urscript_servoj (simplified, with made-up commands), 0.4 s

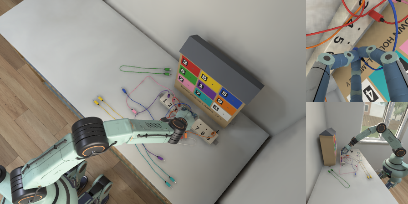R joints 36 36 85 70 32 -91, 609 -328 69, 67 2 -74, 74 3 67, 1, tips 0 -4 143, 11 3 145, -10 4 145. Torso joints 166. Base. Camera 143 -432 1284, 31 21 -92, 58 -81 1
servoj([0.6267, 0.6349, 1.4752, 1.2135, 0.5502, -1.5955])
rq_move(253)
set_thumb([0.000, -0.004, 0.143])
set_index([0.011, 0.003, 0.145])
set_middle([-0.010, 0.004, 0.145])
set_torso([0.166])
set_base([0.000, 0.000, 0.0000])

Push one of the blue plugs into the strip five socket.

servoj([0.6195, 0.6556, 1.4580, 1.1728, 0.5381, -1.5625])
rq_move(250)
set_thumb([0.000, 0.000, 0.141])
set_index([-0.013, -0.003, 0.131])
set_middle([0.014, -0.002, 0.130])
